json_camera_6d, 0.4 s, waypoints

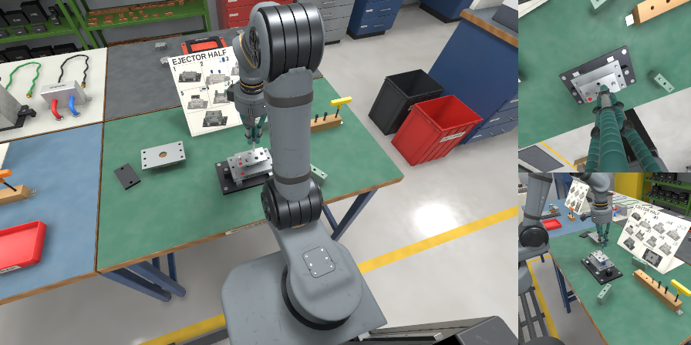R -19 -111 795, -1 56 83, 79 -51 35, 12. Base. Camera 748, 0 -57 -82
{"arm": {"position": [-0.019, -0.111, 0.795], "rotation": [-0.618, -0.652, 0.440, 0.786, -0.509, 0.351], "gripper": 0.012}, "base": [0.000, 0.000, 0.000]}

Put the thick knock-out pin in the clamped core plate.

{"arm": {"position": [-0.029, -0.107, 0.793], "rotation": [-0.619, -0.664, 0.420, 0.786, -0.521, 0.333], "gripper": 0.008}, "base": [0.000, 0.000, 0.000]}
